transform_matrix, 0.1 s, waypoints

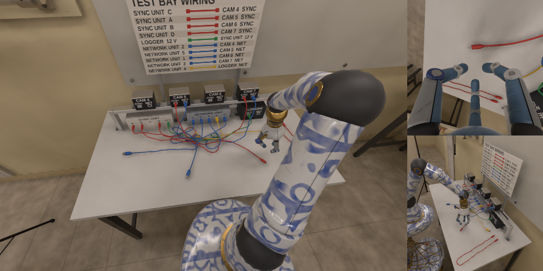R 424 -226 905, -6 -17 -98, 100 -2 -6, 32, tips 0 -24 146, 21 12 147, -21 12 147. Base. Head -8 50. Camera 16 140 1524, 64 -9 -77, -14 -99 0
matrix: 0.013 0.998 -0.062 0.424 0.984 -0.023 -0.175 -0.226 -0.176 -0.059 -0.983 0.905; gripper: 0.032; thumb: 0.000 -0.024 0.146; index: 0.021 0.012 0.147; middle: -0.021 0.012 0.147
base: 0.000 0.000 0.000
head: -0.140 0.872

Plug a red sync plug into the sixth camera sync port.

matrix: 0.388 0.917 -0.096 0.421 0.910 -0.398 -0.120 -0.216 -0.148 -0.040 -0.988 0.901; index: 0.022 0.012 0.146; middle: -0.021 0.012 0.146
base: 0.000 0.000 0.001
head: -0.146 0.872
